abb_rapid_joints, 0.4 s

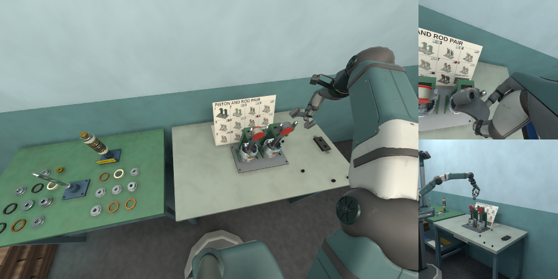R joints -56 42 45 71 7, 413 564 439, -20 -17 -96, 61 75 -26, 17, tips 16 24 124, 15 68 126, 6 45 63. Torso joints 701. Base. Head 79 55. Camera -47 244 841, 11 56 -82, 98 -19 0
MoveAbsJ [-56.3,42.1,44.6,71.4,6.6], vmax, fine, tool0;
g_MoveTo 16.5;
Set_thumb [15.5,24.5,124.2];
Set_index [15.3,67.5,125.5];
Set_middle [6.5,44.5,62.9];
Set_torso [700.6];
Set_base [0.0,0.0,0.0];
Set_head [79.1,55.1];

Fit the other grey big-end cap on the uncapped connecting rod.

MoveAbsJ [-56.3,42.1,44.3,71.6,6.6], vmax, fine, tool0;
g_MoveTo 1.2;
Set_thumb [16.7,43.6,119.1];
Set_index [18.2,48.2,119.6];
Set_middle [6.5,44.6,62.9];
Set_base [-32.7,0.0,0.0];
